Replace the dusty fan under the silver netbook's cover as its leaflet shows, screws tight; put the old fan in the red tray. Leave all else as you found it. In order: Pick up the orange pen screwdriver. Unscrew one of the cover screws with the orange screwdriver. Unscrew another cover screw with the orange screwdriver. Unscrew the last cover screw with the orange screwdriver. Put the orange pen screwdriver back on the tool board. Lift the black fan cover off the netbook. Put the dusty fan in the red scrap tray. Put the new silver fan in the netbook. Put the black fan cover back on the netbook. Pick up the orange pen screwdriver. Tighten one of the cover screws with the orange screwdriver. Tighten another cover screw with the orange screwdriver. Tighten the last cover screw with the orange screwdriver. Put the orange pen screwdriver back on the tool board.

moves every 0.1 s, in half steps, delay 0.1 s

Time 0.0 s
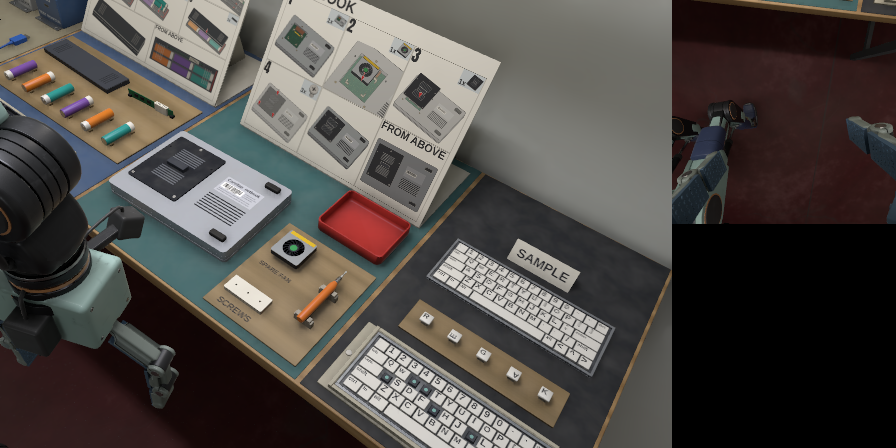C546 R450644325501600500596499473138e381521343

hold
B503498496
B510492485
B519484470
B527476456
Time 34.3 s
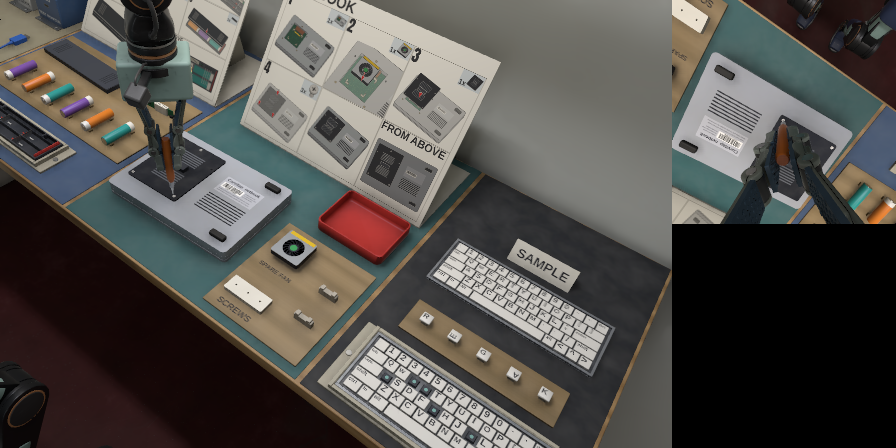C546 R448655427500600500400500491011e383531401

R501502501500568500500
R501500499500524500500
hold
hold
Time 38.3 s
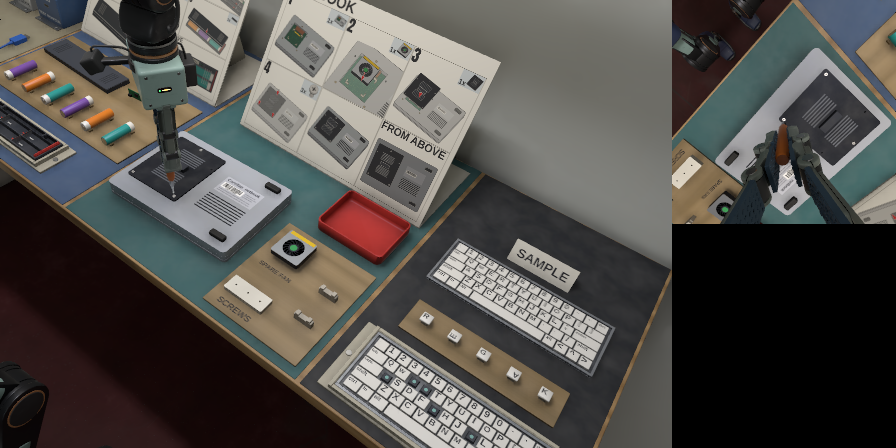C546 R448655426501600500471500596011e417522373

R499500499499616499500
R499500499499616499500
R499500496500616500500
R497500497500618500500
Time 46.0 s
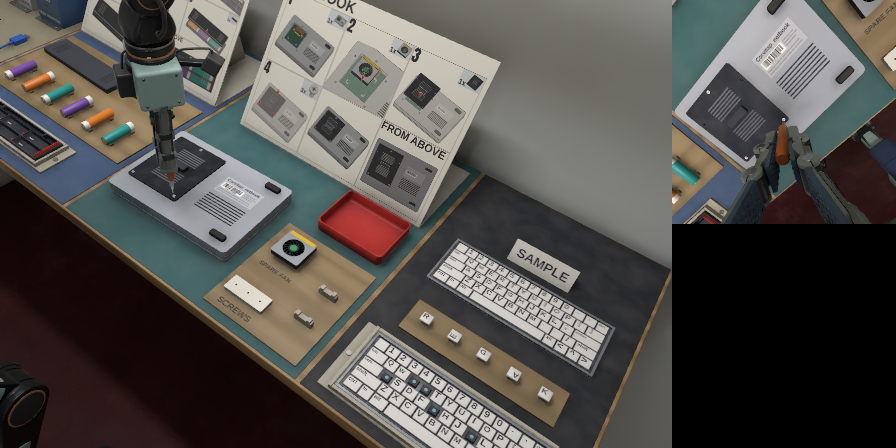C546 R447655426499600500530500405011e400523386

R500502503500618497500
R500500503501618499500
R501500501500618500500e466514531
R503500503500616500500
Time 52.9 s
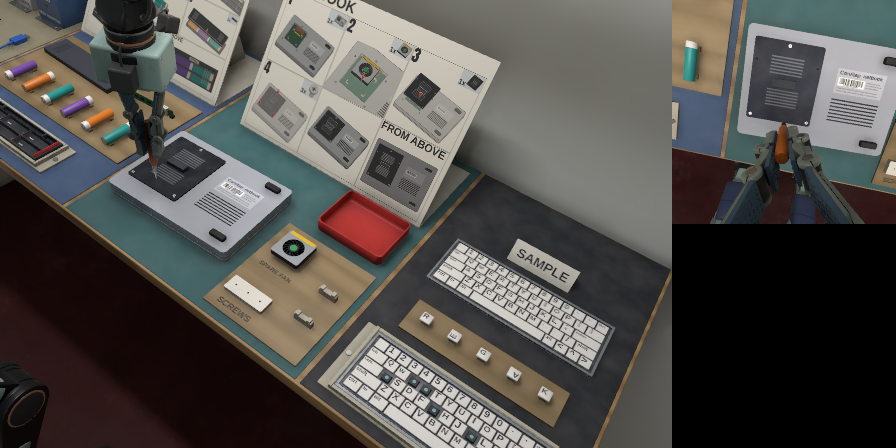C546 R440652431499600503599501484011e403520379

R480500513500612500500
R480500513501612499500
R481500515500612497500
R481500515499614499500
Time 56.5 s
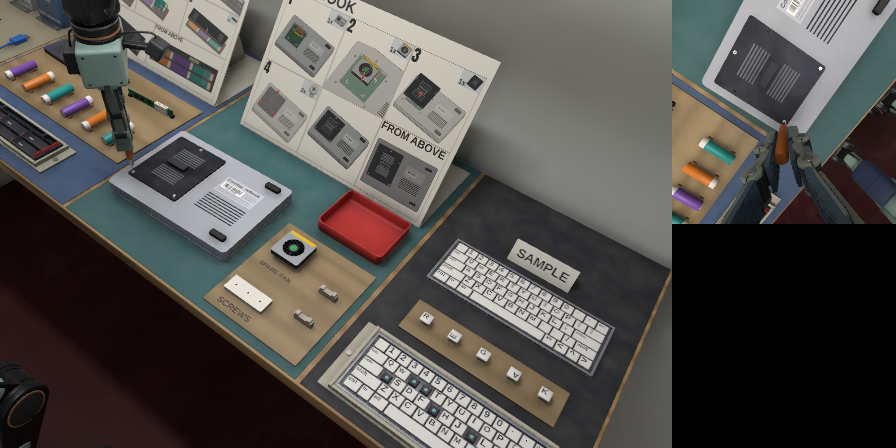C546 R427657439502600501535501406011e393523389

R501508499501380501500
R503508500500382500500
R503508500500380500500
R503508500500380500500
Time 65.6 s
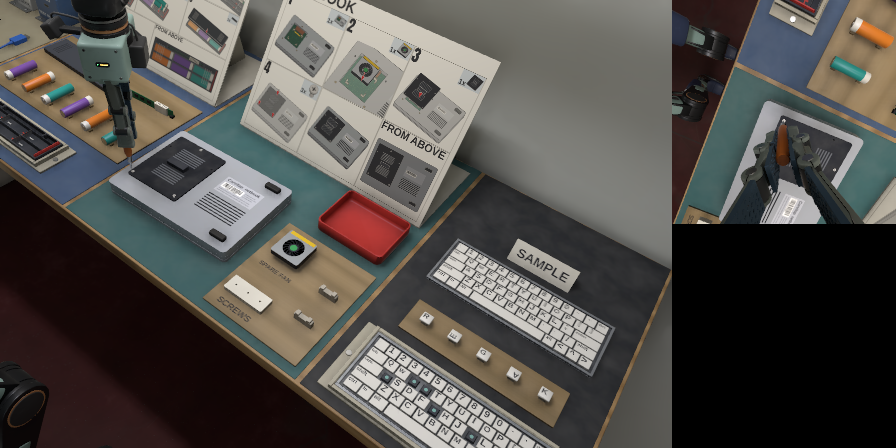C546 R428655440500600499505501600011e418525378

R500500497501616499500
R499500499500616500500
R499500499500618500500
R497500500499618499500
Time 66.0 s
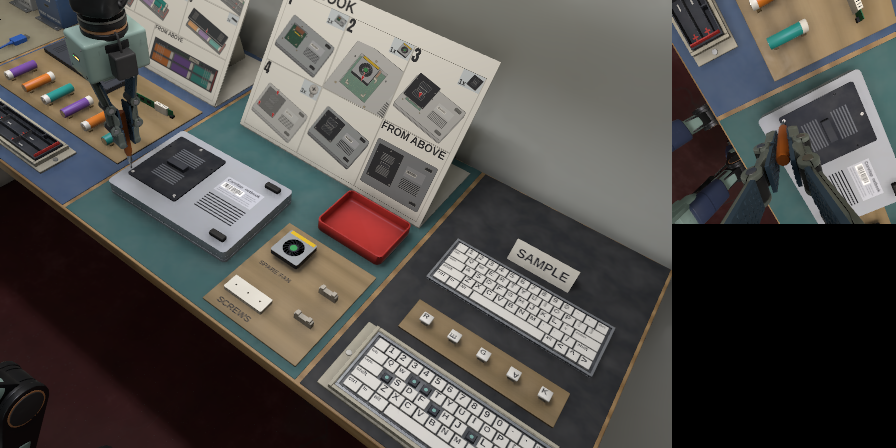C546 R428655439499600500580500560011e411523380

R496500498499618499500
R497500500499618499500
R497502500500616500500
R499500501501618499500
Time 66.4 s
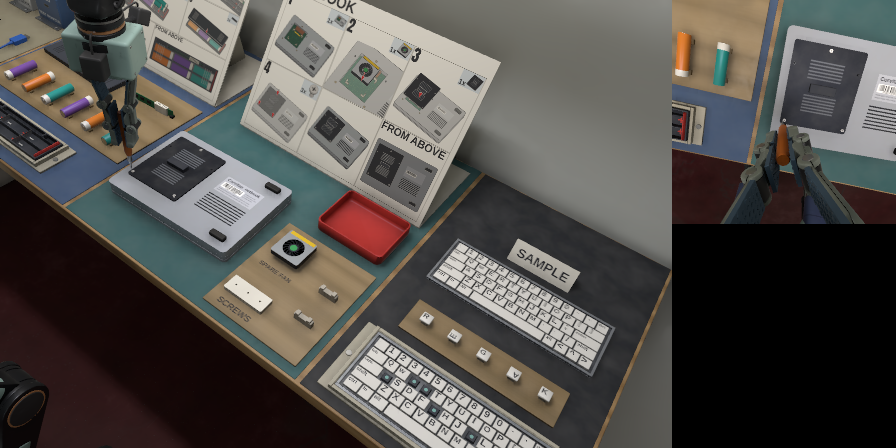C546 R427655439500600500599500485011e404522383

R499500501500616497500
R497500503499616499500
R499502501500618500500
R500500503500618500500
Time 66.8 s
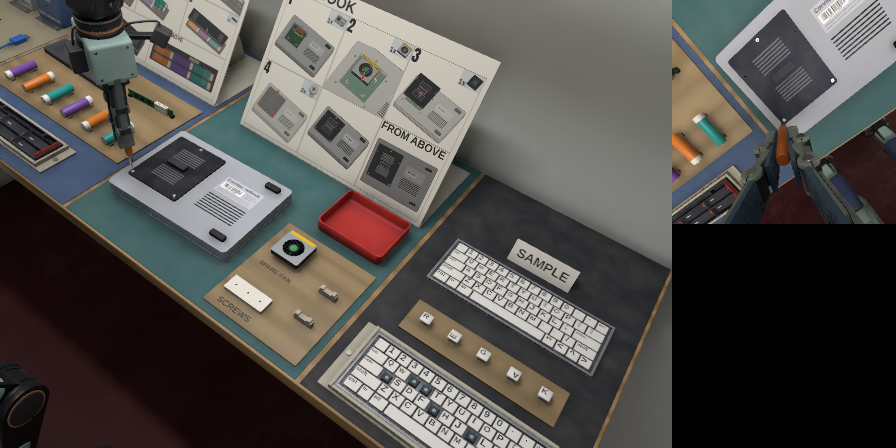C546 R427655440500600500551500414011e397522386

R500500503500618500500e462506518
R500500503499618499500
R500502503500616497500
R501500501500618497500
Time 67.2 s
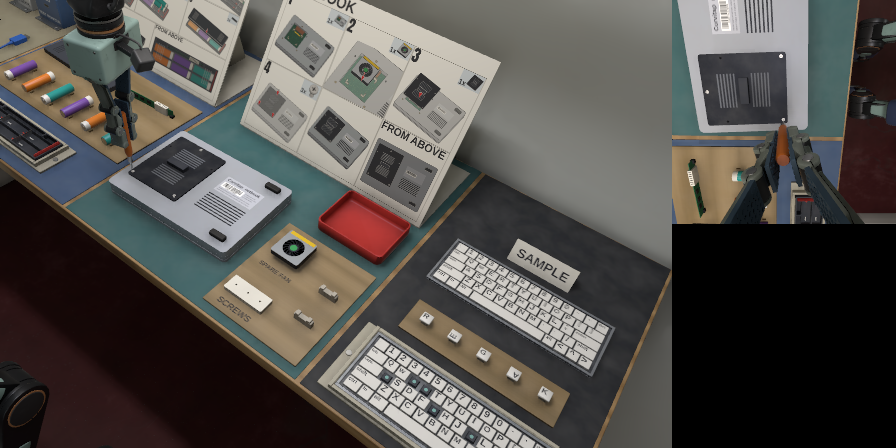C546 R427655440500600500454500411011e390523390

R503500500499616499500
R504500502500618500500
R503502500500618500500
R503500500499610499500
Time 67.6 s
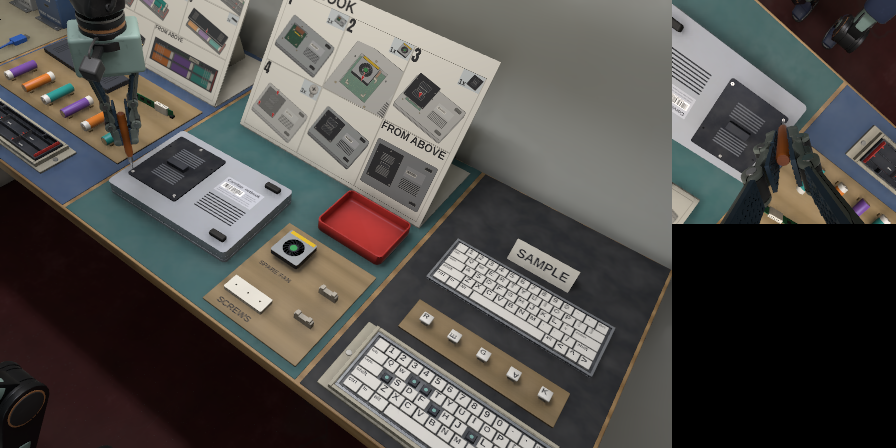C546 R428655440500600500402500480011e383525394

R501500501499566499500
R500500500500524500500
hold
hold
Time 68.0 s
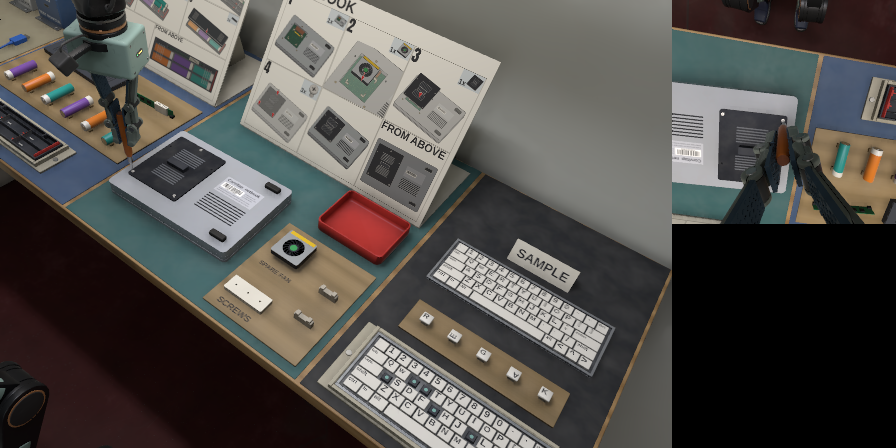C546 R428656440500600499402500521011e379527397

R500504500
R500508500
R500510500
R500510500501492501500
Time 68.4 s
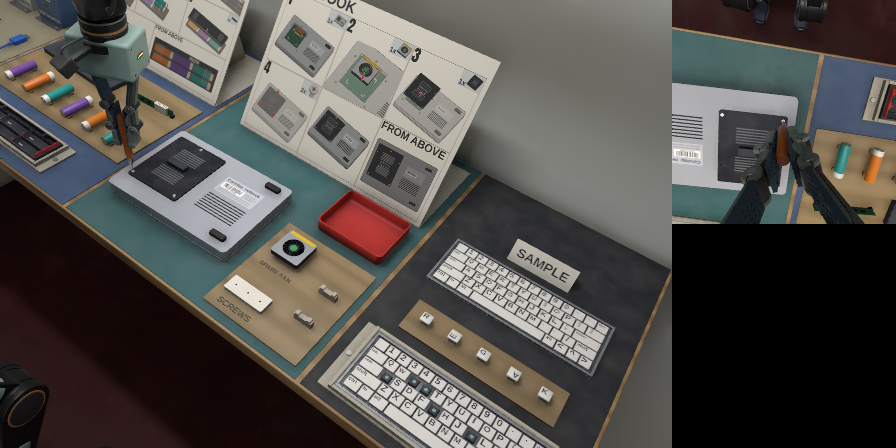C546 R428657440500600500402500522011e379528397

R497508500501450501500
R497508500500406500500
R497508500500386500500
R496508498500382503500
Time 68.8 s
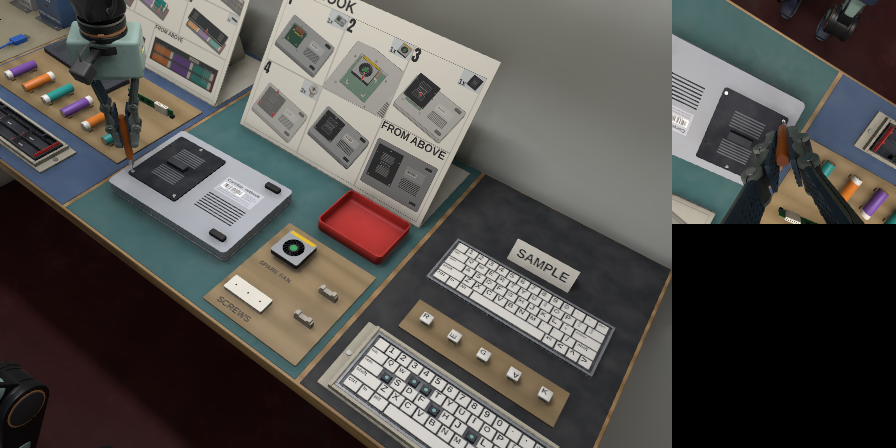C546 R428657440501600500403500475011e382527396

R497508497500380503500
R497508497500380503500
R497508497499380501500
R499508496499382501500
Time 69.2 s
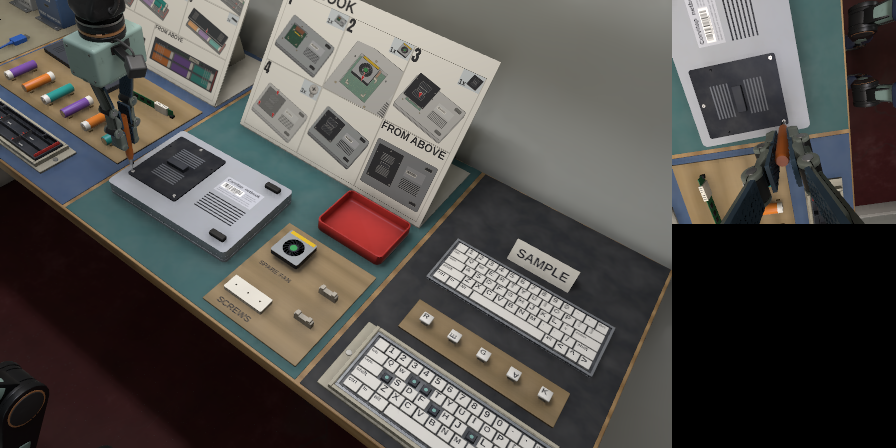C546 R427657440500600500459500409011e390524392

R499508496500382503500
R502508496500380503500
R502508496500380503500
R501508499499380501500
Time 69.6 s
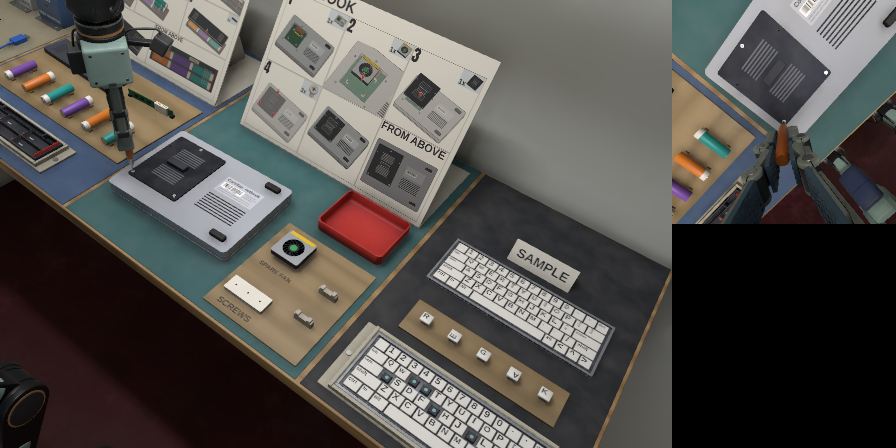C546 R427657440500600500545500411011e396523388

R501508499500380500500
R503508497500380500500
R503508497500380503500
R503508497499380501500
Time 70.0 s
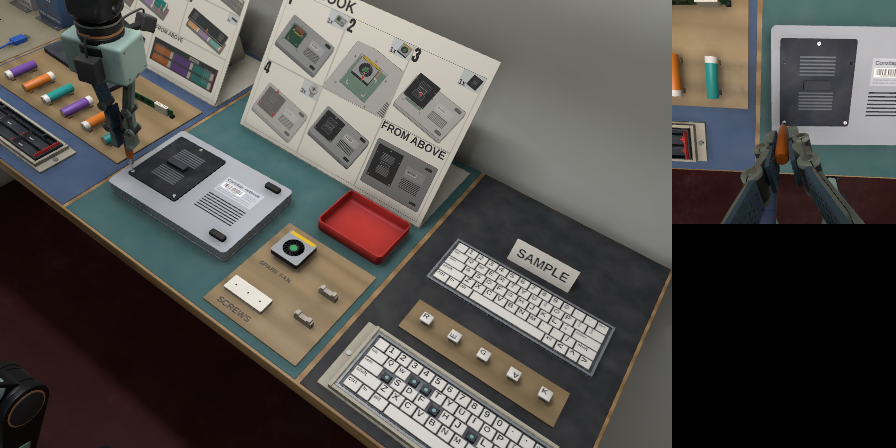C546 R427657439501600500598499480011e402523385

R503508500500382500500
R503508500500382500500
R503506500499380501500
R503506500499380501500
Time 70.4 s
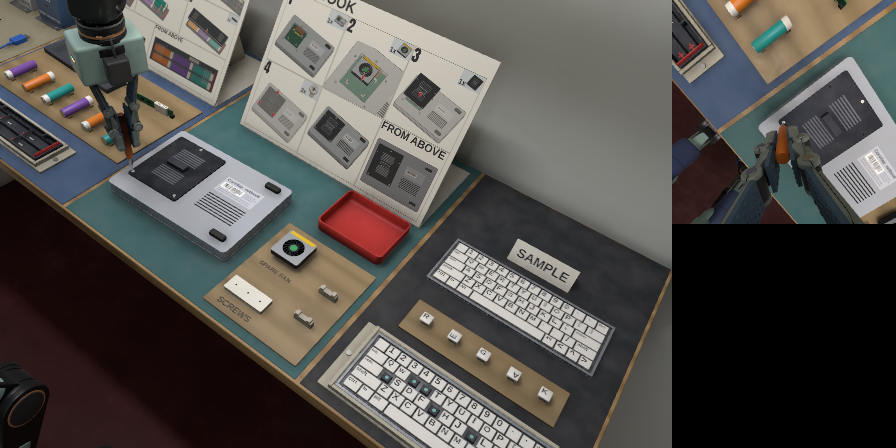C546 R428657439501600500584499555011e410523382

R503506500500382500500
R503506503500382500500
R503506503500380500500
R503506503501380501500
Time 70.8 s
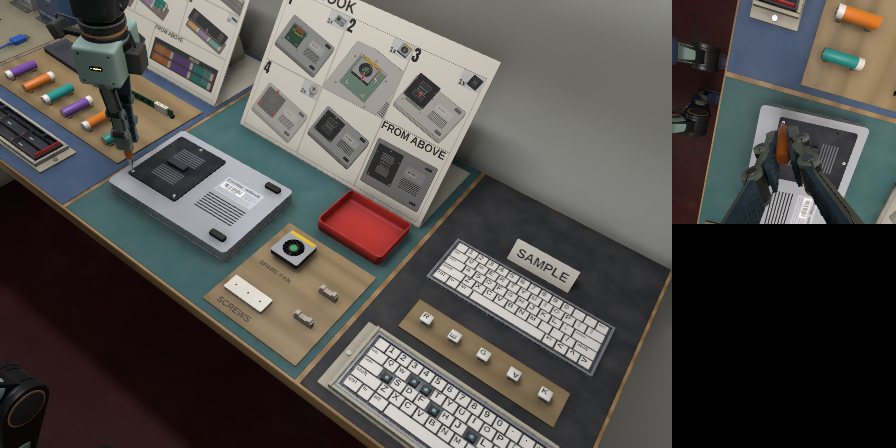C546 R428657440500600500499500600011e417525379

R501506504501380501500
R500504503501388501500
R500496503500430500500
R501486501501484499500
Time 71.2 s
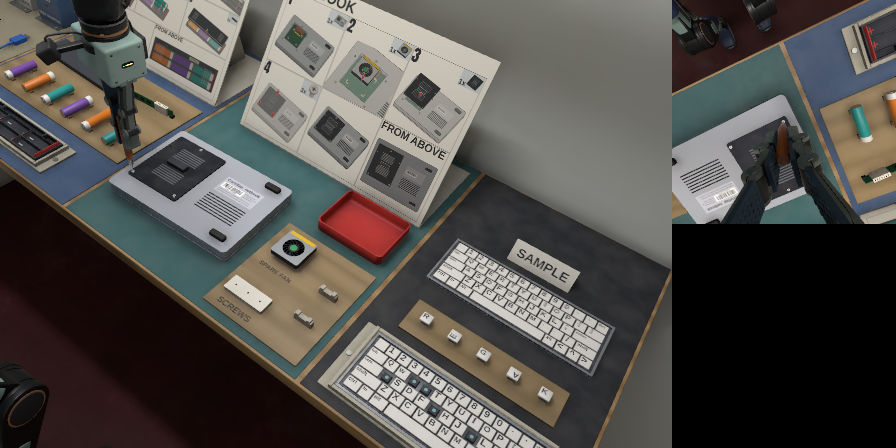C546 R428657440500600499426500567011e425528376

R501486499501544499500
R500494497500592500500
R500500497500612500500
R501500499500618500500
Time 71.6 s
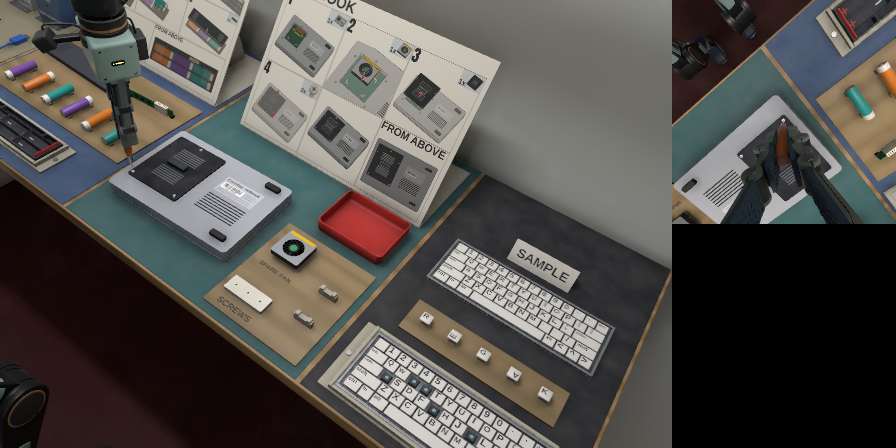C546 R428655440500600500460500592011e422526375

R500500497499618499500
R499500499499616499500
R499500499500618497500
R497500497500618497500
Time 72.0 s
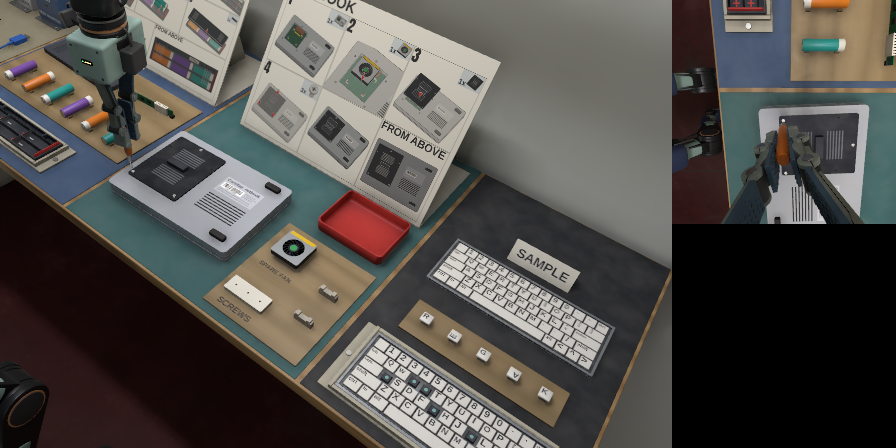C546 R428655440500600500547500588011e415524378

R497500497500616500500
R499502499500616500500
R497502500500616500500
R497500500499618499500
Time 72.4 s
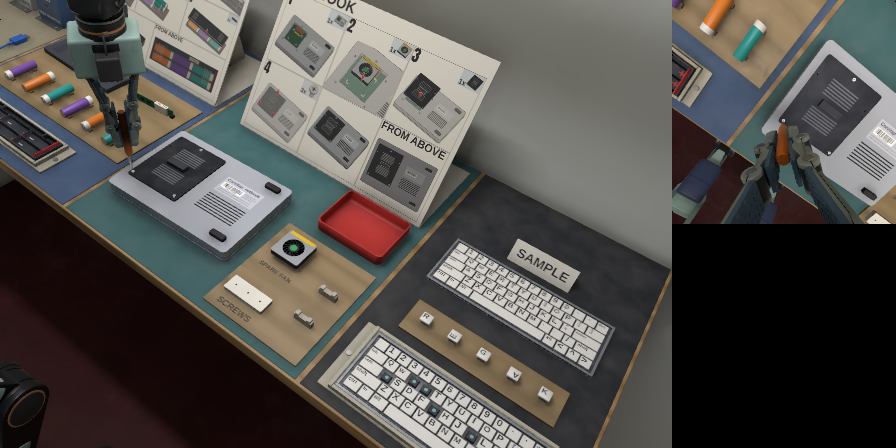C546 R428655439500600500595500530011e408522381

R497500500499616499500
R497500503501616499500
R497500503501618499500
R499500501499618499500
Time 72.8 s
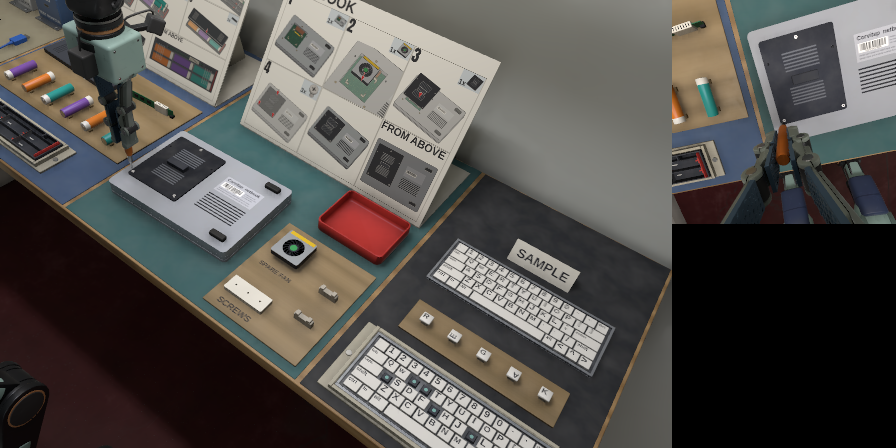C546 R427655439500600500576500435011e401522384

R499500501499618499500
R500500503500616500500
R500500503501618499500
R500502503500618497500
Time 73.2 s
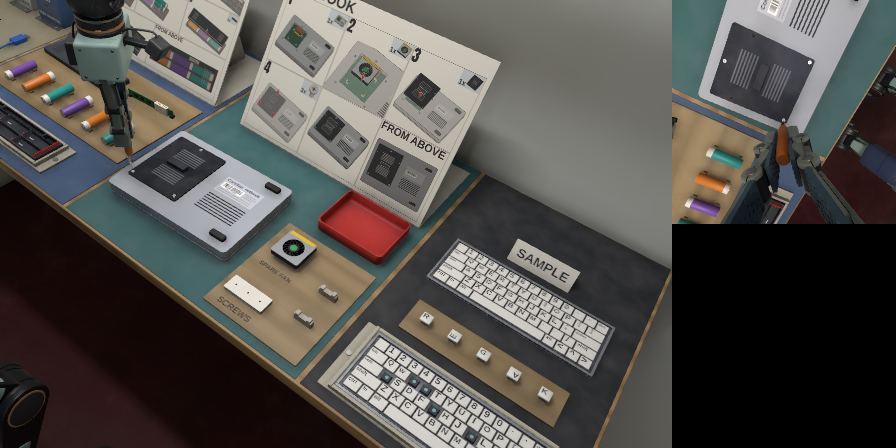C546 R427655440500600500497500400011e395523388

R501502501499616499500
R501500501500616500500
R503500503501618499500
R503500500499618499500
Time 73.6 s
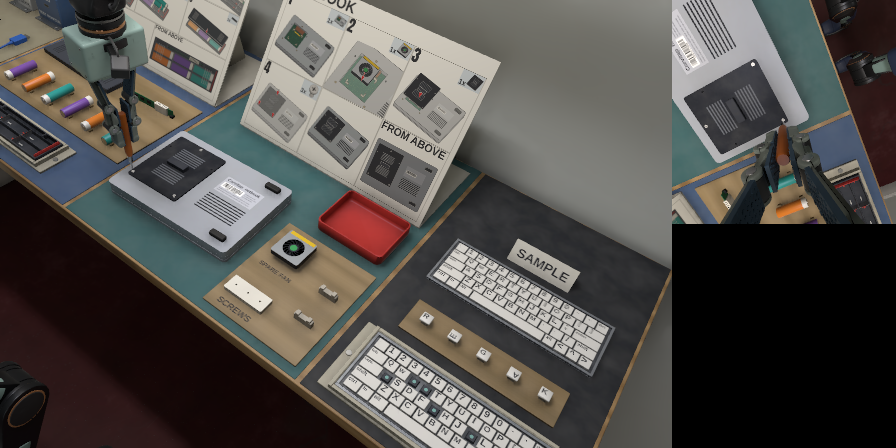C546 R427655440500600500420500439011e389524391

R503500500499616499500
R503500500501608499500
R501500499501568499500
hold
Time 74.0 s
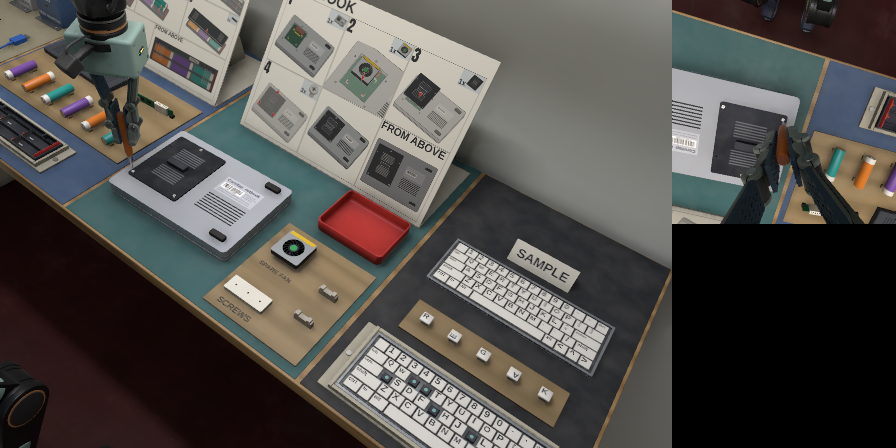C546 R428655440500600500401500517011e382526395

R500500500497504500500
hold
R500500500500500500500
hold
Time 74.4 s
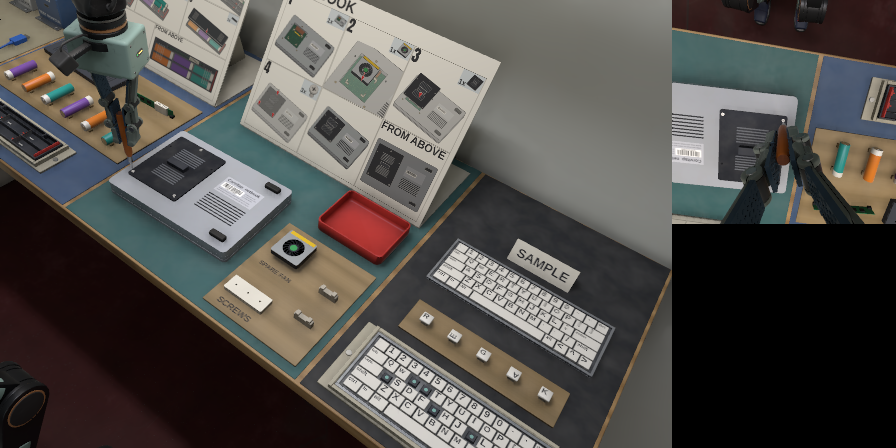C546 R428655440500600499402500521011e381526395

R500500500
hold
R500504500499500501500
R500508500
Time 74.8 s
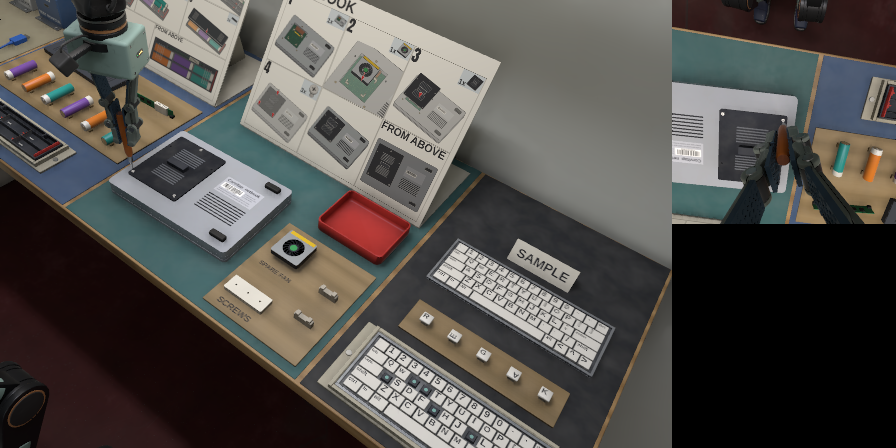C546 R428656440500600500402500521011e381526395

R501510501
R500510500500492500500
R499508499500450500500
R497508500501406501500
